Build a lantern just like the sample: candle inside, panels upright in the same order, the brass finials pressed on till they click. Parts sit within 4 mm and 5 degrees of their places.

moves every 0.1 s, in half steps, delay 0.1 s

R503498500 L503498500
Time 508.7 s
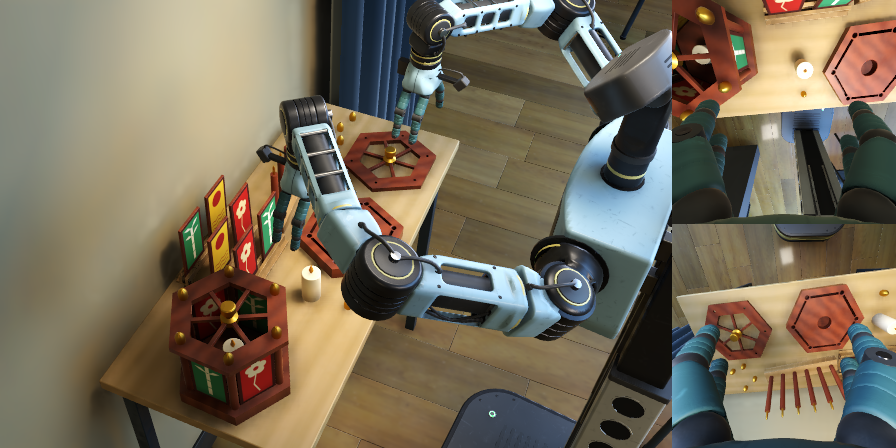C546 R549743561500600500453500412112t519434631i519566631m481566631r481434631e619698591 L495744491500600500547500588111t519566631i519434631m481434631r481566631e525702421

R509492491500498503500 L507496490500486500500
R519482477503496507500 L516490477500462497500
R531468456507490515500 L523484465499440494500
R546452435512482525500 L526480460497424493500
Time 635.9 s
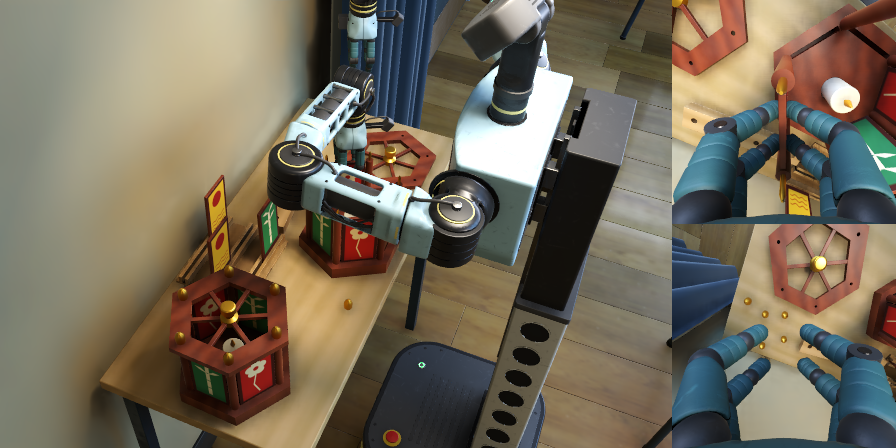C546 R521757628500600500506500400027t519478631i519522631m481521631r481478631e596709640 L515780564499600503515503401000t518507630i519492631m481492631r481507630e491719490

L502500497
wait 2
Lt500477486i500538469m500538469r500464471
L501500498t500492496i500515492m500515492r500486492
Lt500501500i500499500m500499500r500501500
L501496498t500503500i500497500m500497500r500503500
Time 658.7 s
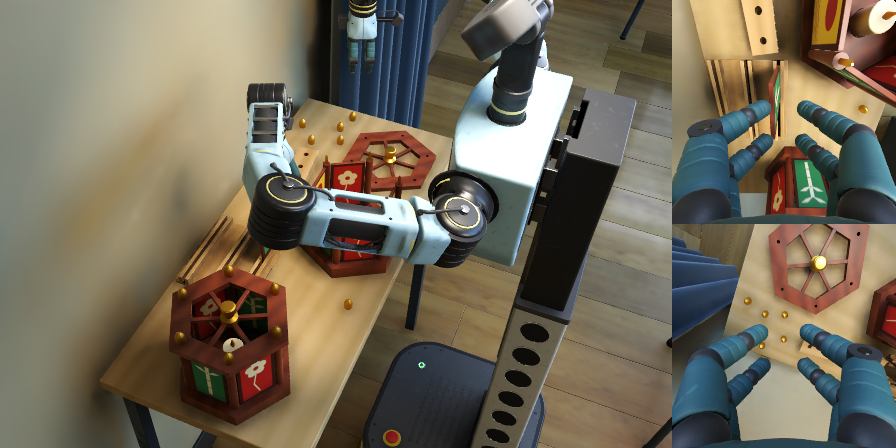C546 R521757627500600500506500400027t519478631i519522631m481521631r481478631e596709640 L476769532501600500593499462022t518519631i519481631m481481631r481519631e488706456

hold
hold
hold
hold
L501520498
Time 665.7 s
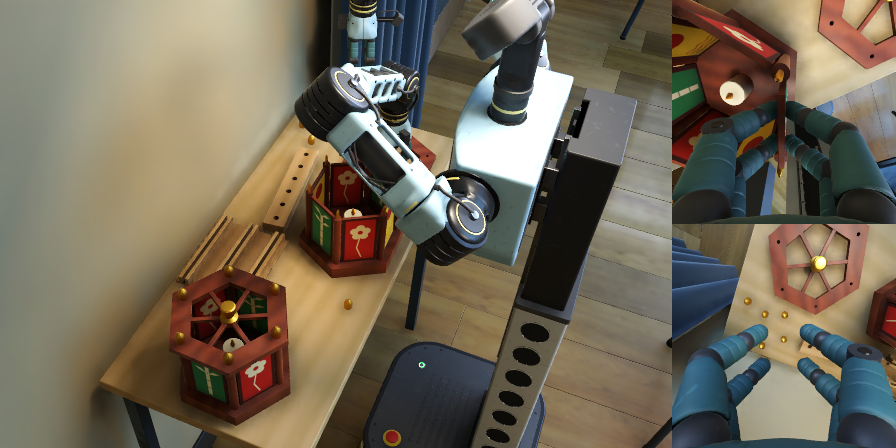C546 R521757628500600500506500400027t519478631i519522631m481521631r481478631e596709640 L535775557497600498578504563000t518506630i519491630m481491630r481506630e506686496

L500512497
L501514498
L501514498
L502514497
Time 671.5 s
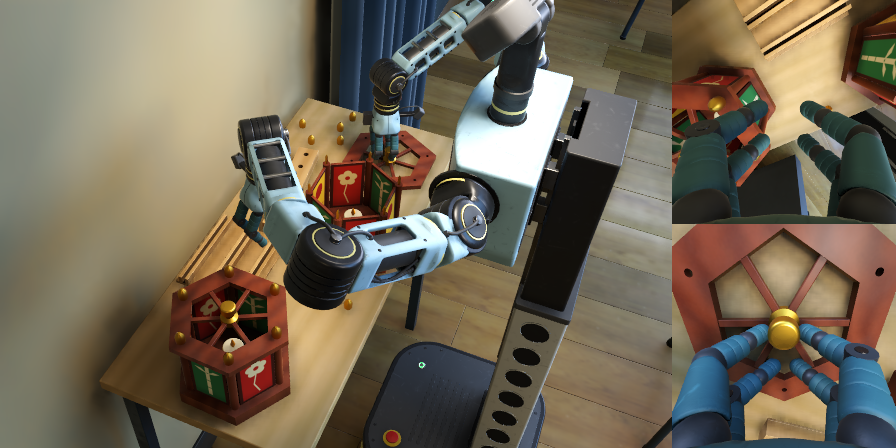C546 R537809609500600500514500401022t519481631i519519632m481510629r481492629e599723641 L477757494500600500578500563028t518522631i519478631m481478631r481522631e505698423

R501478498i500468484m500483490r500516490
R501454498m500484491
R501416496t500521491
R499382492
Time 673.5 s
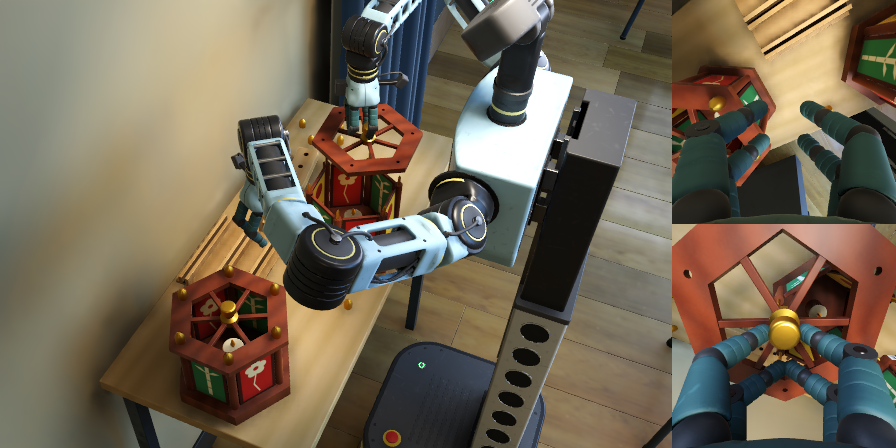C546 R519752560500600501515501401021t519482631i519519632m481506627r481496627e564695625 L477757494500600500578500563028t518522631i519478631m481478631r481522631e505698423

R468534392
R480540427
R490534461
hold
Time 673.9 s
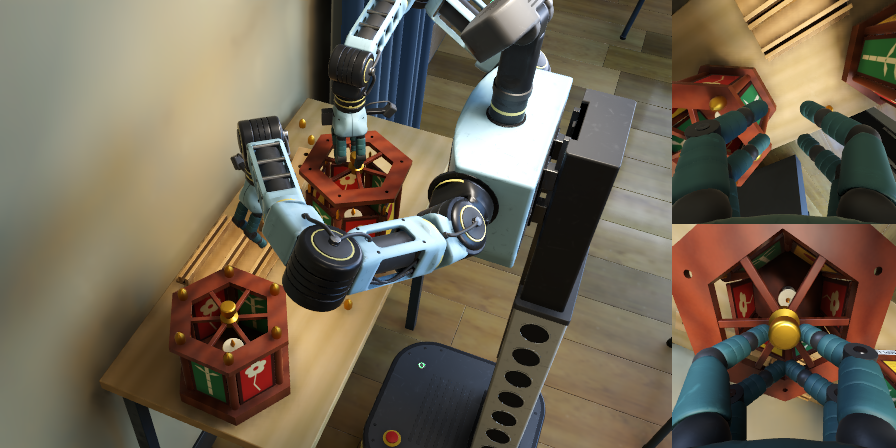C546 R514757544500600501516500401021t519482631i519519632m481506627r481496627e550694612 L477757494500600500578500563028t518522631i519478631m481478631r481522631e505698423

hold
hold
hold
hold
R503498500
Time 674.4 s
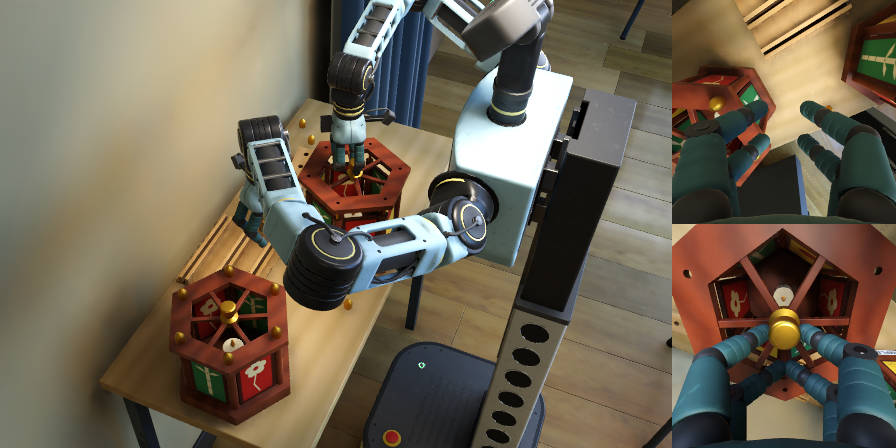C546 R514759542500600500516500401021t519482631i519519632m481506627r481496627e548695610 L477757494500600500578500563028t518522631i519478631m481478631r481522631e505698423

R502500501
R502502501498500499500
R502506501
R503506502498502499500
R503508502498502499500
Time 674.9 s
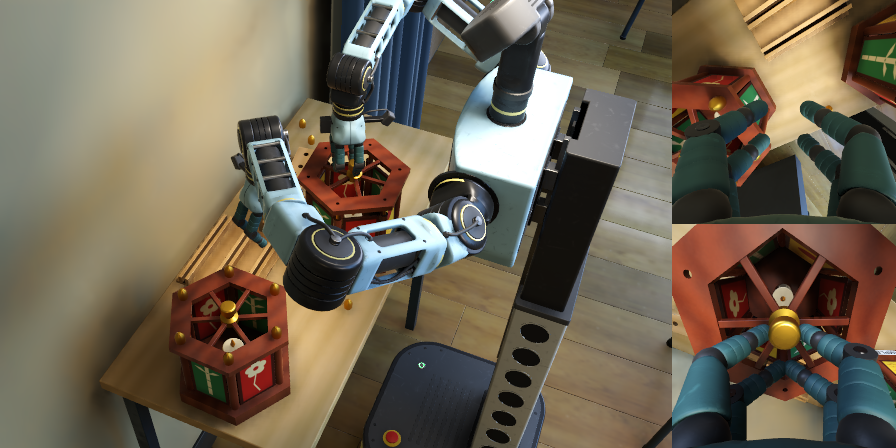C546 R513760542500600499516499401021t519482631i519519632m481506627r481496627e548696610 L477757494500600500578500563028t518522631i519478631m481478631r481522631e505698423

R503510502
R503512502
R503512502
R502512501
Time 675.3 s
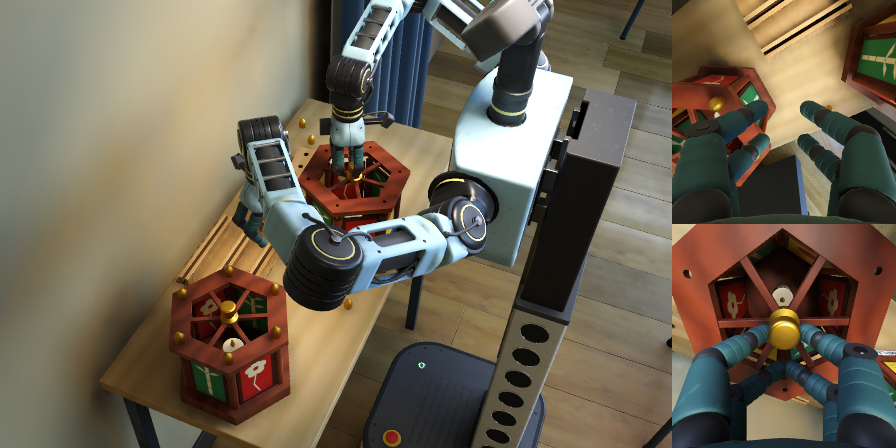C546 R513762543501600499515499401021t519482631i519519632m481506627r481496627e548697611 L477757494500600500578500563028t518522631i519478631m481478631r481522631e505698423

R503512500
R503514500
R504514501
R503512502
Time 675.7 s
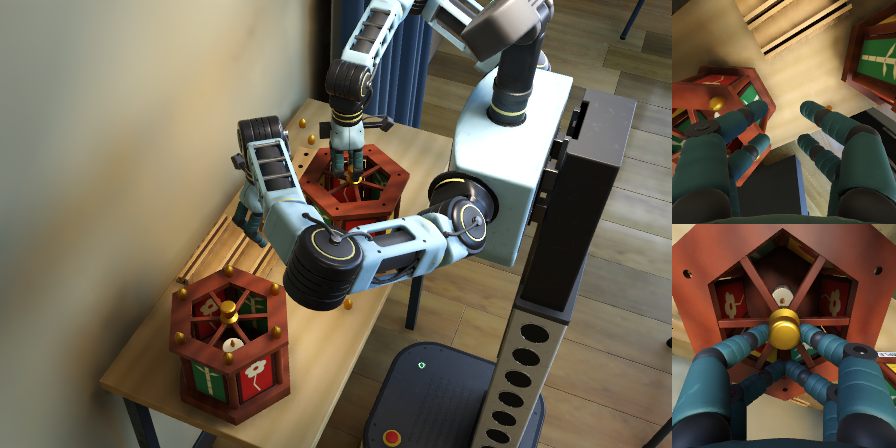C546 R513764542501600499515498401021t519482631i519519632m481506627r481496627e548698611 L477757494500600500578500563028t518522631i519478631m481478631r481522631e505698423

R503512502
R502512501
R503512500
R503508500
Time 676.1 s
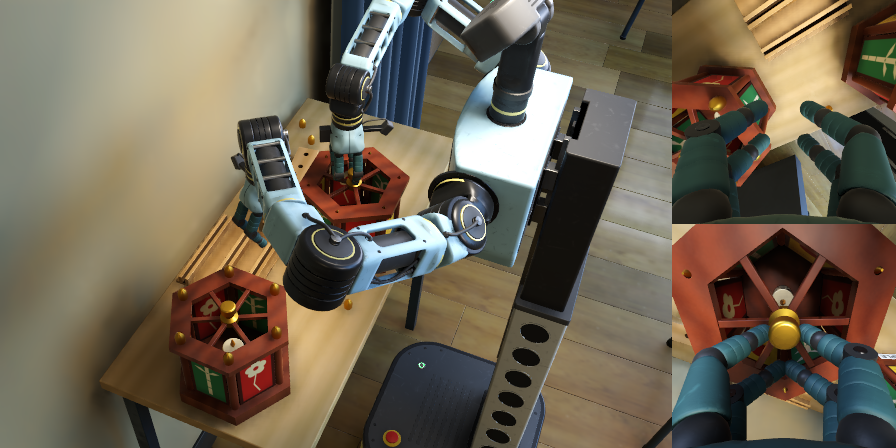C546 R513766543501600499515499401021t519482631i519519632m481506627r481496627e547699611 L477757494500600500578500563028t518522631i519478631m481478631r481522631e505698423

R504504501
hold
hold
hold
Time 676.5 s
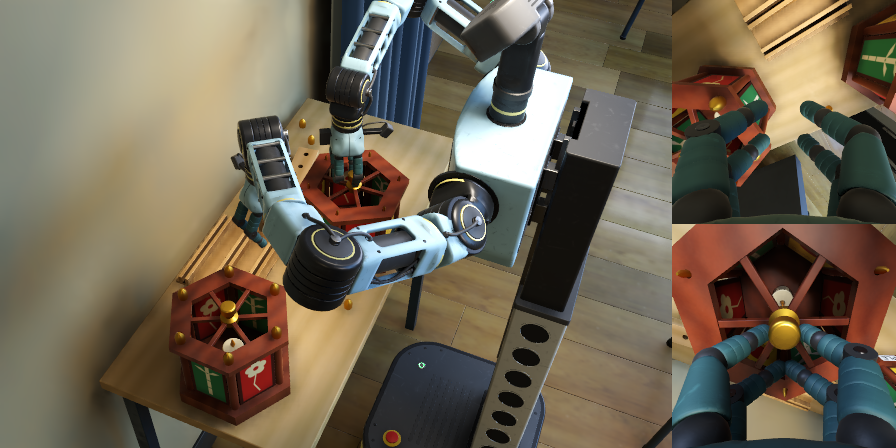C546 R513768542501600499515499401021t519482631i519519632m481506627r481496627e547699611 L477757494500600500578500563028t518522631i519478631m481478631r481522631e505698423

hold
hold
hold
R503498502
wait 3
R502500501t500516494i500475489m500488494r500512494 L483498507
Rt500505498i500491497m500496498r500504498 L462498515
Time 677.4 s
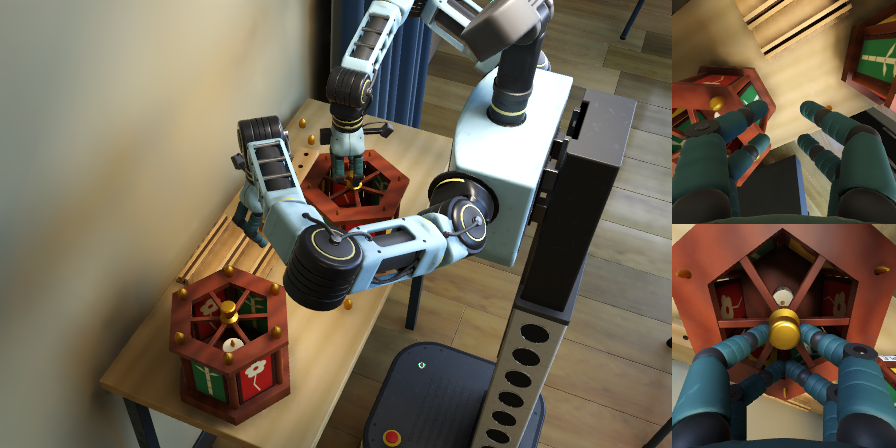C546 R514768543501600499515498401021t519482631i519519632m481506627r481496627e547699611 L477757494500600500578500563028t518522631i519478631m481478631r481522631e505698423

Rt500499500i500501500m500501500r500499500 L449498520
R502494501t500497500i500503500m500503500r500497500 L448498522
R503474500t500495500i500505500m500505500r500495500 L462498515
R503450502t500488499i500511499m500516502r500482502
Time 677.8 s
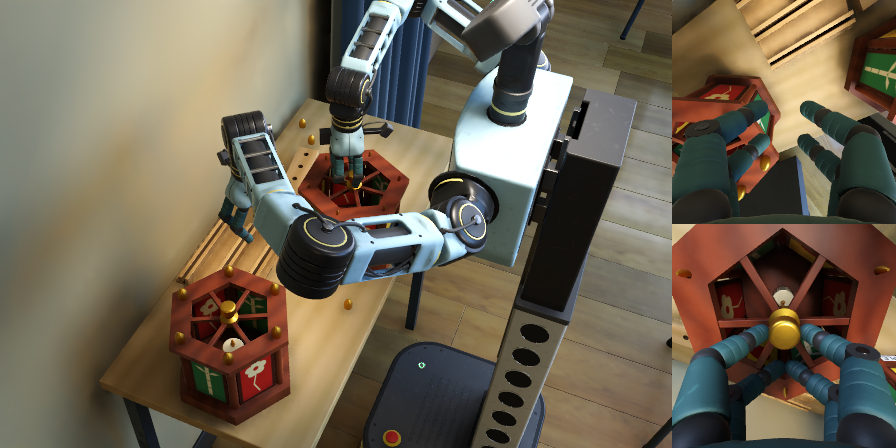C546 R513767543501600499515499401026t519479631i519522632m481509628r481493627e547699611 L470757497501600500578499563028t518522631i519478631m481478631r481522631e502697427

R500434517500496500500t500491500i500509499m500517503r500481503
R494432537500488500500t500495500i500505499m500515503r500483503 L502498501
R485456570500476500500m500509502r500490502
R473486601500464500500t500505500i500495500m500499501r500501501
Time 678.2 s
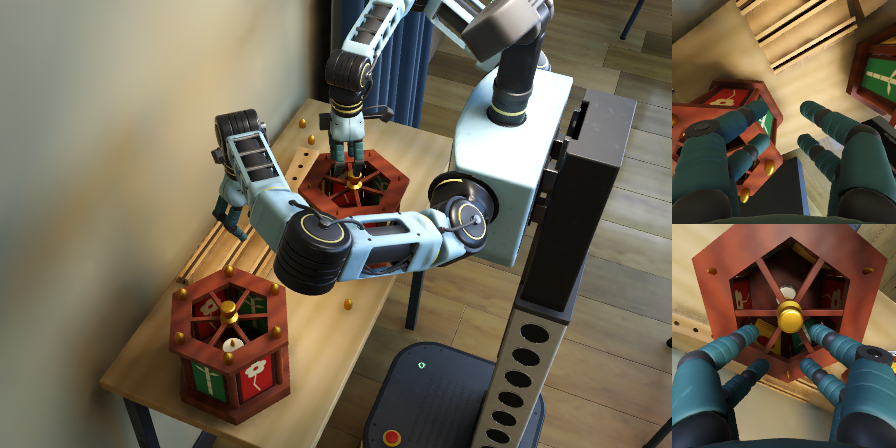C546 R513758545501600499518499402044t519470631i519530631m481525630r481475630e549696612 L468757497500600500578500563028t518522631i519478631m481478631r481522631e501697429

R467516623500450500500
R464538634502442501500t500505500e547538562
R465552637502434501500t500505500i500495500
R466560635502428501500t500502499m500496499r500503499
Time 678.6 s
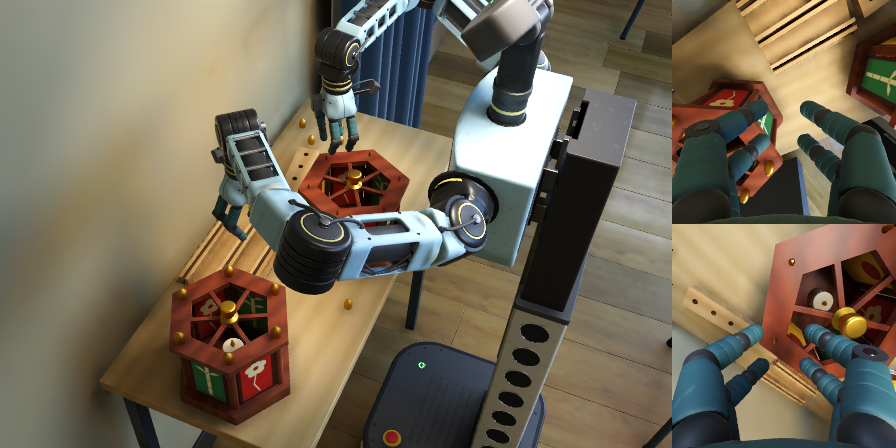C546 R508760563501600498542498409034t519475631i519526631m481523631r481477631e556700621 L468757498500600500578500563028t518522631i519478631m481478631r481522631e501697429

R467564633502424501500t500508498i500487497m500486496r500513497
R467570633503422502500t500503499i500495499m500495499r500504499
R466572632503422502500t500509498i500487496m500487496r500512496
R466574632503422502500t500497502i500504502m500507502r500493502
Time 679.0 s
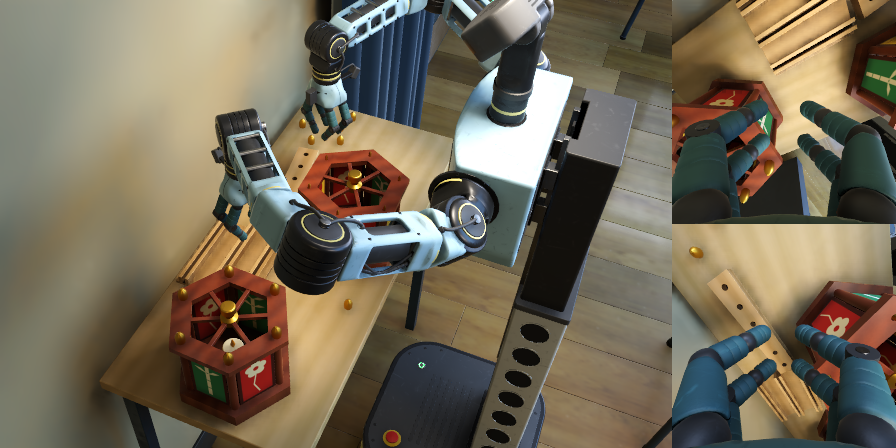C546 R502770583501600498573498432020t519481630i519517630m481515629r481485629e563707629 L468757498500600500578500563028t518522631i519478631m481478631r481522631e501697428

R465574630503422502500
R465576630503422502500
R466576628503426502500t500498500
R468578629502428501500i500502500
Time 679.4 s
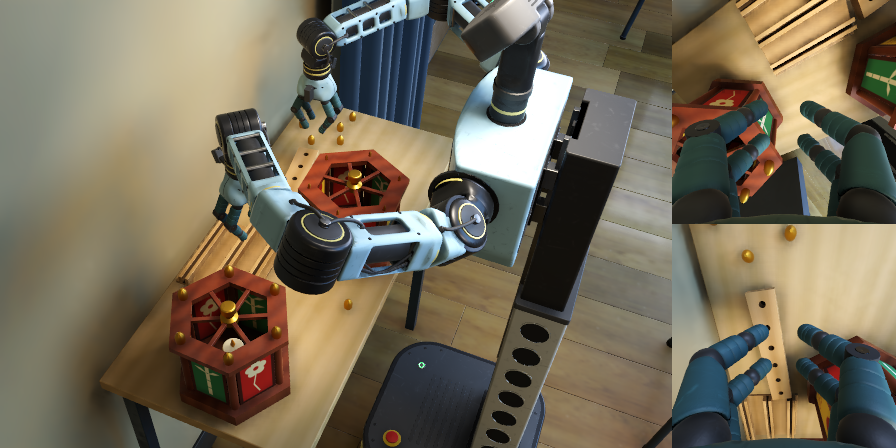C546 R497781603501600499594499467026t519478631i519520631m481520631r481479631e566714632 L468757498500600500578500563028t518522631i519478631m481478631r481522631e501697428

R467580626500434503500
R467582623500438503500
R468584619502446504500
R469584613502454504500
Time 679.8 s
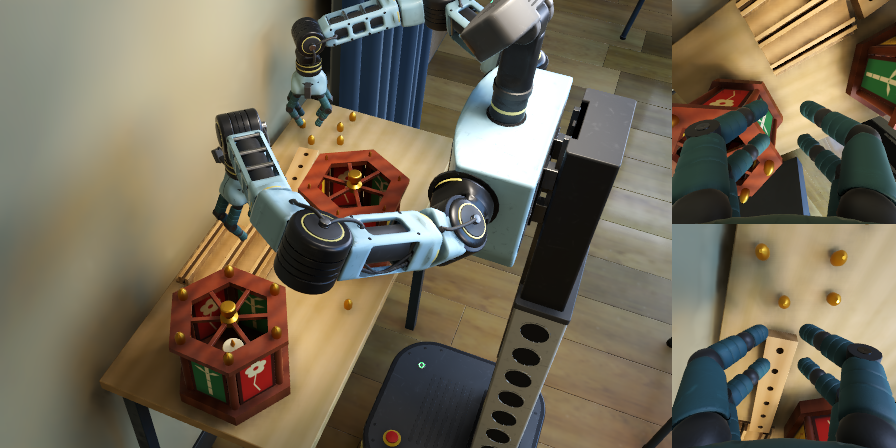C546 R491793622501600499600499501027t519478631i519522631m481521631r481478631e566721633 L468757498500600500578500563028t518522631i519478631m481478631r481522631e501697428

R477576592503466502500
R483564566503478502500
R491542537503488502500
hold
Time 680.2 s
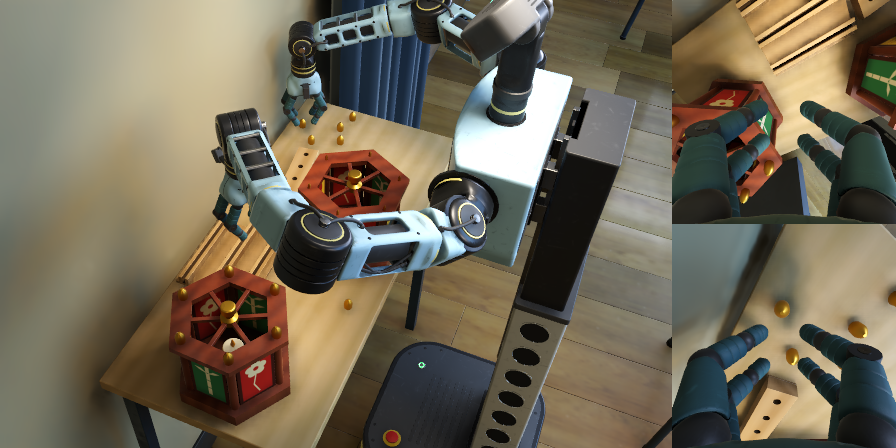C546 R488805636501600499598499519027t519478631i519522631m481522631r481478631e561727630 L468757498500600500578500563028t518522631i519478631m481478631r481522631e501697428

hold
hold
hold
hold
hold
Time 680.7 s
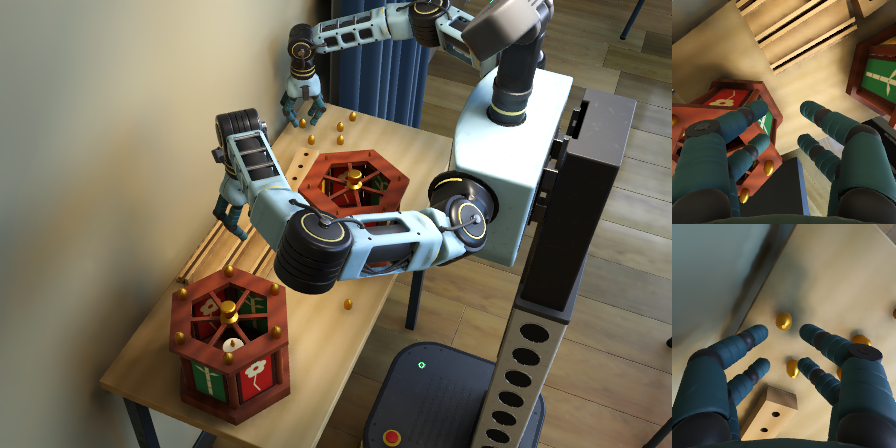C546 R487807637500600500598500520027t519478631i519522631m481522631r481478631e560729629 L468757498500600500578500563028t518522631i519478631m481478631r481522631e501697428

hold
R500498497
hold
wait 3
R504514498
